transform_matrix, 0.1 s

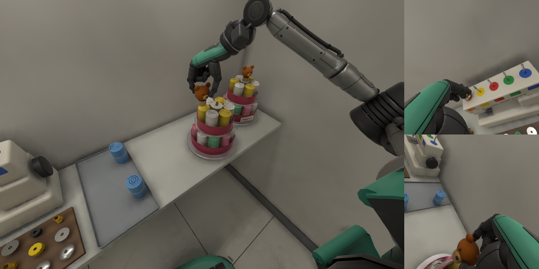R 519 -200 280, 0 1 -100, 64 77 1, 23, tips 16 20 124, 15 72 126, 6 44 68, -10 41 61, -21 40 55. L 352 418 340, 1 0 -100, -86 -51 -1, 96, tips 15 12 123, 21 -106 124, 4 -106 125, -13 -107 122, -28 -104 102. Base. Head -22 38. Camera 136 -32 513, 64 -30 -71, -37 -93 5
right matrix: -0.770 0.638 -0.002 0.519 0.638 0.770 0.009 -0.200 0.007 0.006 -1.000 0.280; gripper: 0.023; thumb: 0.016 0.020 0.124; index: 0.015 0.072 0.126; middle: 0.006 0.044 0.068; ring: -0.010 0.041 0.061; little: -0.021 0.040 0.055
left matrix: 0.512 -0.859 0.011 0.352 -0.859 -0.512 -0.004 0.418 0.010 -0.008 -1.000 0.340; gripper: 0.096; thumb: 0.015 0.012 0.123; index: 0.021 -0.106 0.124; middle: 0.004 -0.106 0.125; ring: -0.013 -0.107 0.122; little: -0.028 -0.104 0.102
base: 0.000 0.000 0.000
head: -0.385 0.663

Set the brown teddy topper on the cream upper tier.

right matrix: -0.792 0.611 -0.006 0.537 0.611 0.792 0.001 -0.252 0.005 -0.003 -1.000 0.272; gripper: 0.008; thumb: 0.016 0.024 0.123; index: 0.015 0.069 0.125; ring: -0.010 0.042 0.060; little: -0.021 0.040 0.056
left matrix: 0.512 -0.859 0.012 0.352 -0.859 -0.513 -0.004 0.418 0.009 -0.008 -1.000 0.340
